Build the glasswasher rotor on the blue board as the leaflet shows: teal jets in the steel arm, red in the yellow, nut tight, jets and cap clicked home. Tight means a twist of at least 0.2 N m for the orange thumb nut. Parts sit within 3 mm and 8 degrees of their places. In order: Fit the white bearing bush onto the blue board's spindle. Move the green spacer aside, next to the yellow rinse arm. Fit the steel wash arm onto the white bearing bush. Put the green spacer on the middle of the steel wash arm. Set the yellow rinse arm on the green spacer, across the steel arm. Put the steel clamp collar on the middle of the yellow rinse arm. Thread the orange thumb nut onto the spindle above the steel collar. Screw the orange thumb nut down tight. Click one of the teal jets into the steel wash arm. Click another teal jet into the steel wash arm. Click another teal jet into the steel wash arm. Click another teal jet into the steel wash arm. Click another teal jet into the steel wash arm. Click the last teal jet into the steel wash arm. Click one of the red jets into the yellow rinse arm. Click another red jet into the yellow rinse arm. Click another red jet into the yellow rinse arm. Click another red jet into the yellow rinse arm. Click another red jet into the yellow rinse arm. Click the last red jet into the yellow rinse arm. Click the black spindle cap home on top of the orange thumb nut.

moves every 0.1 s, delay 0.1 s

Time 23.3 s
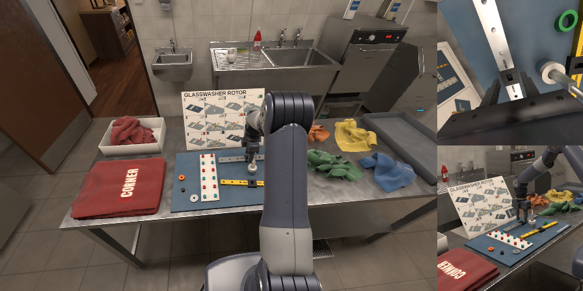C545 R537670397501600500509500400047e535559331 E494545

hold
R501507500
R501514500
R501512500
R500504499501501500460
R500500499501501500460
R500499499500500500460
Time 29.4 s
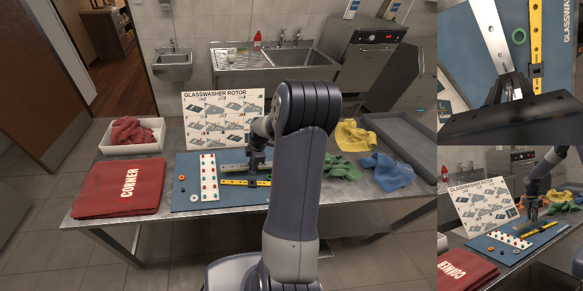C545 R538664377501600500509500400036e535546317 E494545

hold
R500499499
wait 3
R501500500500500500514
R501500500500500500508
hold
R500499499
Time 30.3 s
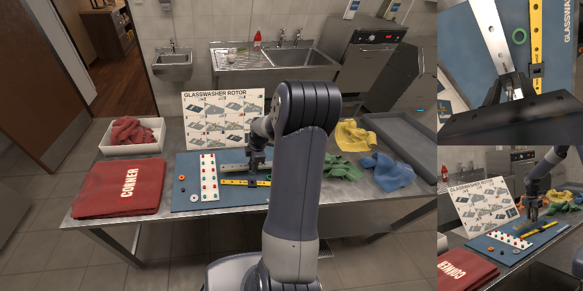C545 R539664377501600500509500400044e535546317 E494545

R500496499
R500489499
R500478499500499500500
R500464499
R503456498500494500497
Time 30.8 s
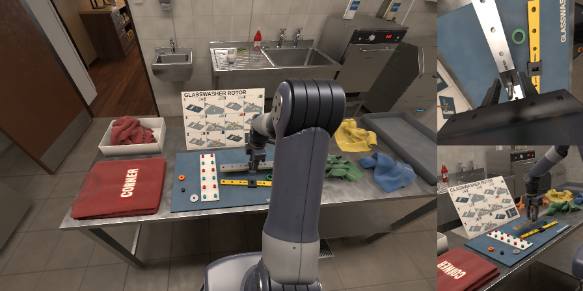C545 R538657377501600500509500400044e535543312 E494545

R508457496500483500500
R513467494500471500500
R516486493499464500500
R517502492499462500500
R517508492500460500500
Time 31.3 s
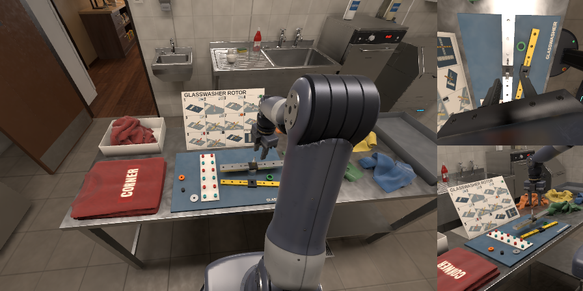C545 R544642375501600500553499415041e537538304 E494545

R517508492500460500500
R517508491500461500500
R518511491500460500500
R517519492500461500500
R515529493500465500500
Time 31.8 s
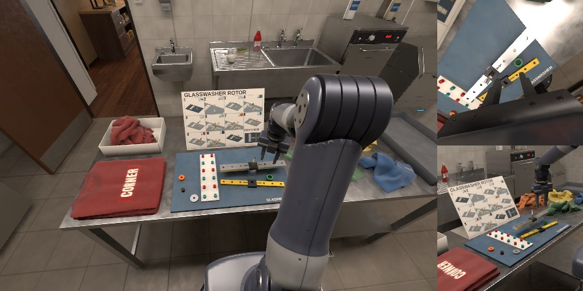C545 R553647370500600500597500474041e541539305 E494545

R511536495500475499500
R507537496500485499500
R504531498501493500500
R502523499501497500500
R500517499
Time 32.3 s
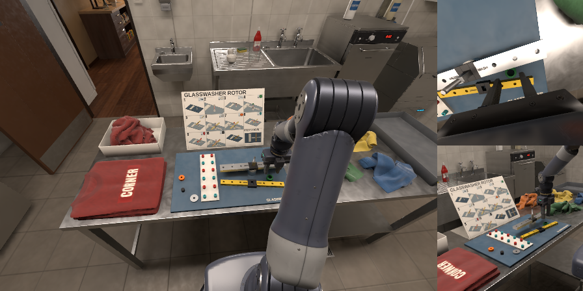C545 R558665368500600500600500508041e545545314 E494545

R500512499
R500505499
hold
hold
R500507499
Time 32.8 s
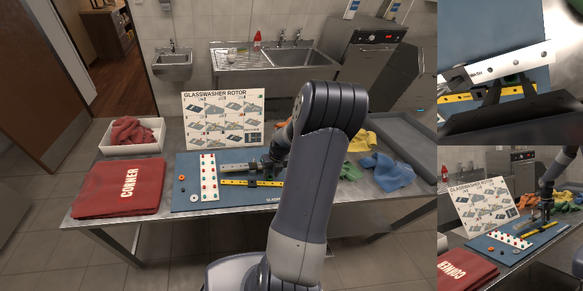C545 R558670368501600500600499509041e545546316 E494545

R501514499
R501511499
R500505499500500500460
hold
hold
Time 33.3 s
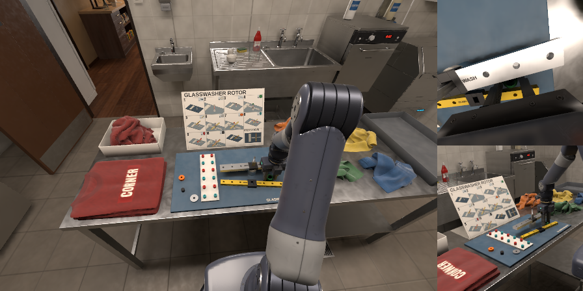C545 R558674368500600500600500509029e546548319 E494545

hold
R500498499
R500492499
R500483500
R500469500
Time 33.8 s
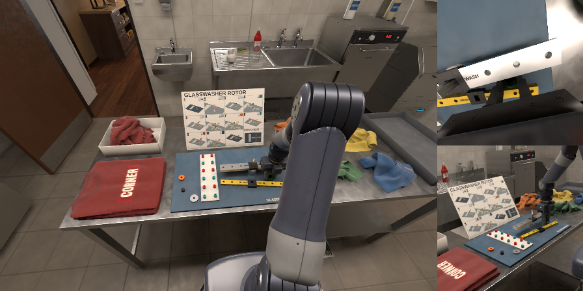C545 R558671368501600500600499509029e545547316 E494545

R498456501
R488450504
R478451509
R471462513
R470475514
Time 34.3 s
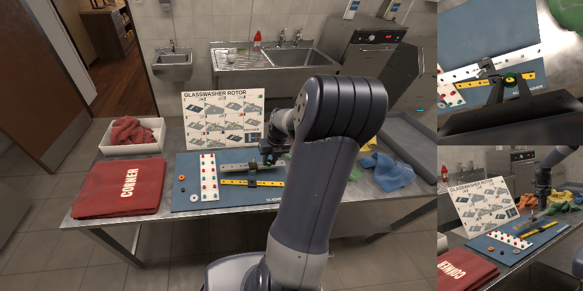C545 R549647372501600500600499509029e539539305 E494545

R474485512
R479492509
R485499506
R491505504
R496514502
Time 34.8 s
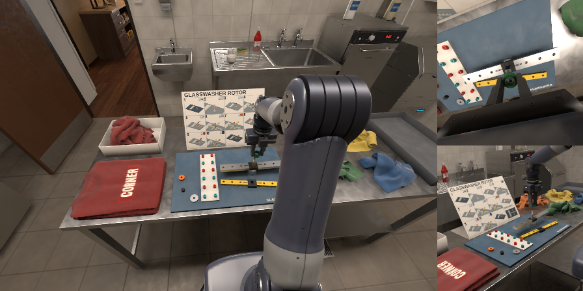C545 R539644377501600500600499509029e535540307 E494545

R499521500
R500519499
R500513499
R500506499
hold
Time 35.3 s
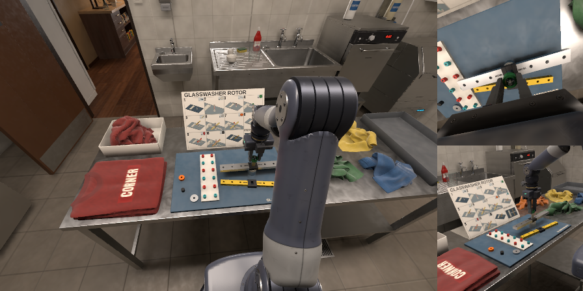C545 R539652377501600500600499509029e535542311 E494545

hold
R501502499
R501505499
R501506499
R501506499
hold
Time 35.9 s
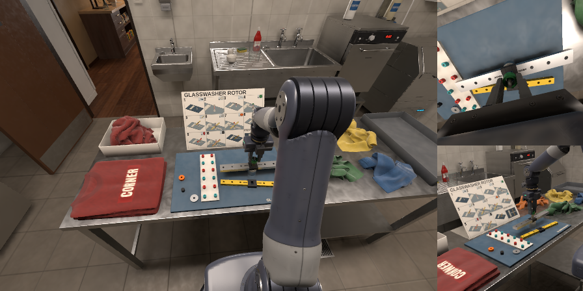C545 R539654377501600500600499509029e535543312 E494545

hold
hold
R500505499
R500510499
R500511499
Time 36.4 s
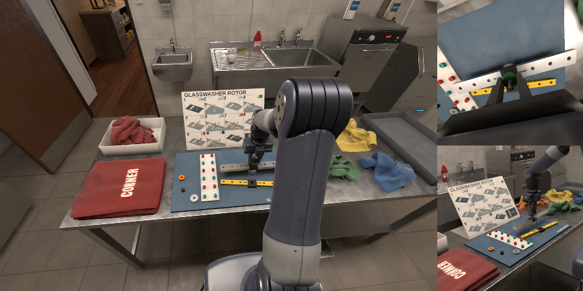C545 R539657377501600500600499509029e535544313 E494545

R500509500
R500508500
R500505499
R500502499
hold
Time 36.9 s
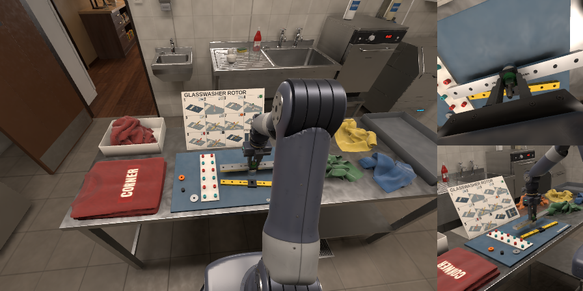C545 R539660377501600500600499509029e535545315 E494545

hold
R500500499
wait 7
R500499499500500500515
R500499499500500500509
hold
R501500500
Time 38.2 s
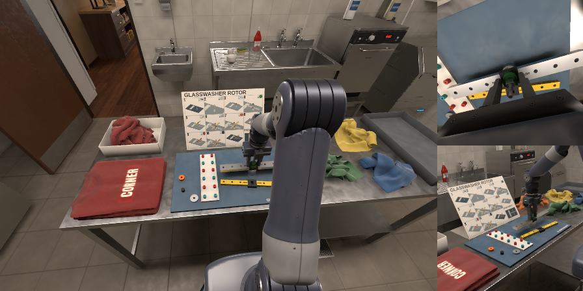C545 R538660377501600500600499509038e535545315 E494545

R501498500
R501490500
R500480499500497500509
R500468495500490500500
R499461491500481500500
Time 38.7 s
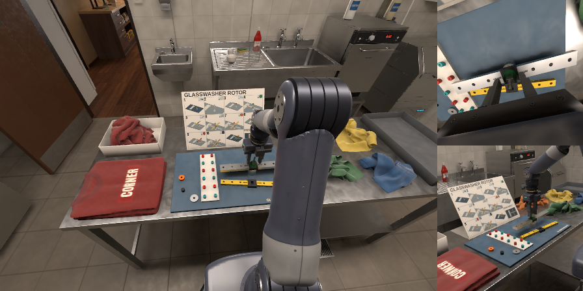C545 R539652376501600500599499516047e535542310 E494545

R499470487500470500500
R499483485500462500500
R499491484500459500500
R499494483499459500500
R498496483499459500500
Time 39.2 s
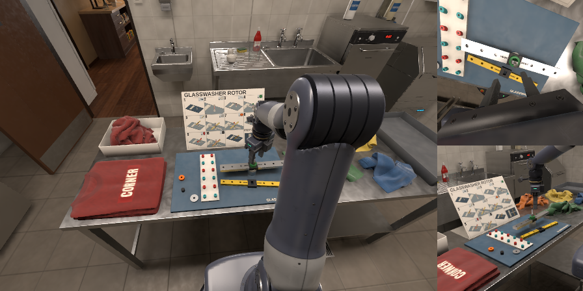C545 R538642369501600500567500575047e535536300 E494545

R498502483500460500500
R499518484500461500500
R500534486500466500500
R500543491500478500500
R500543495500489500500
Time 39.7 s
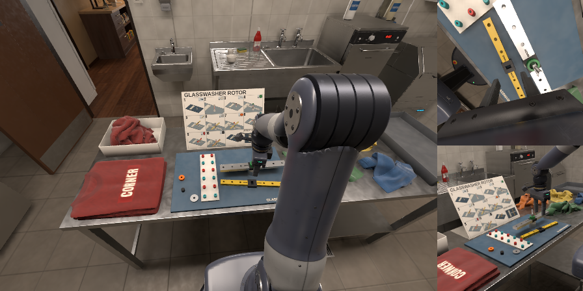C545 R537655361501600500509500600047e534537302 E494545

R500536497500495500500
R500526498
R501519499
R501513500
R500506499
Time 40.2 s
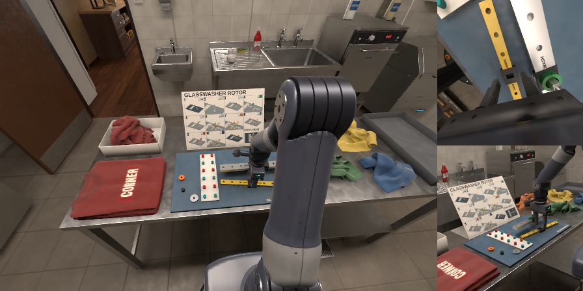C545 R537669361500600499505501600047e535542311 E494545

hold
hold
R501501500
R500508500
R500515499
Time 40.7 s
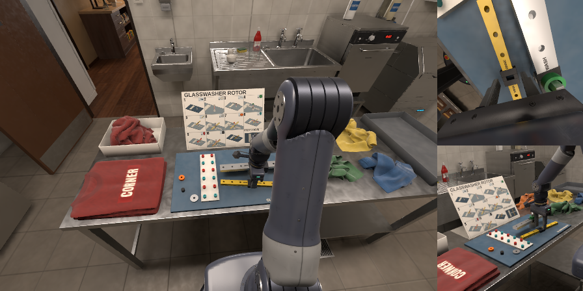C545 R537671361500600499505501600047e535543313 E494545

R500512499
R500505499500500500460
R500500499501500500460
R500500499500500500460
R501500499500500500464
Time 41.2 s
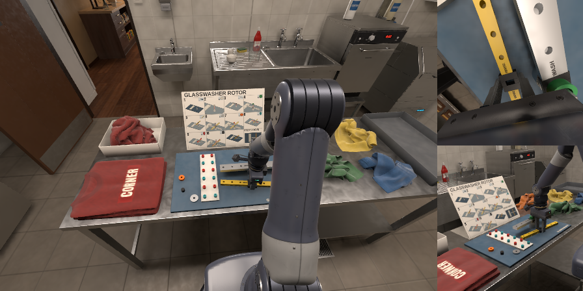C545 R536674361500600500505500600035e535545315 E494545

R501498500
R501490500
R500480500
R500464501500504500500
R500452504500511500500
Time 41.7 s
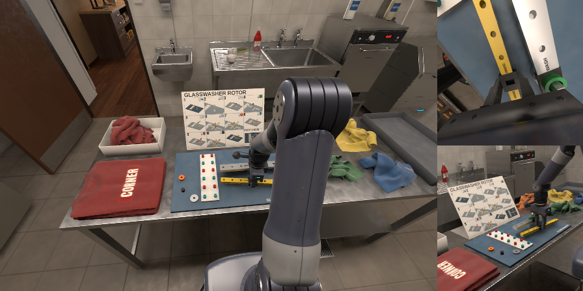C545 R537666361501600500507500600035e535541309 E494545

R501452509500523500500
R502460513499535501500
R502468516499541501500
R502475517500541500500
R503478518500542499500
